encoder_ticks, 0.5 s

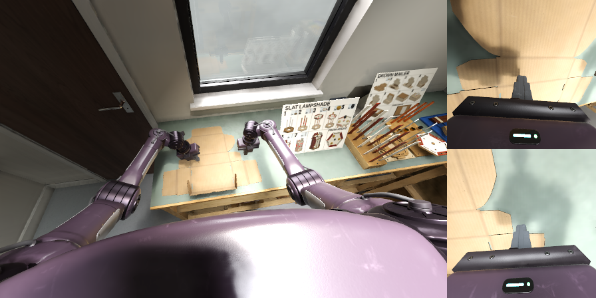R joints 28 11 -13 55 -58 -71 64, 539 -198 41, 0 0 -100, 0 -100 0, 0. L joints 36 9 -27 44 -65 -43 78, 538 82 39, -1 -34 -94, 0 -94 34, 0. Torso joints 912. Base. Head -8 58. Camera 124 -10 788, 52 -7 -85, -14 -99 0
2364,2173,1898,2672,1387,1236,2771,0,2454,2156,1742,2551,1304,1557,2940,0,912,0,0,2048,1957,2709

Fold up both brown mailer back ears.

2366,2174,1895,2669,1391,1238,2769,0,2453,2156,1741,2551,1305,1557,2940,0,912,0,0,2048,1956,2708
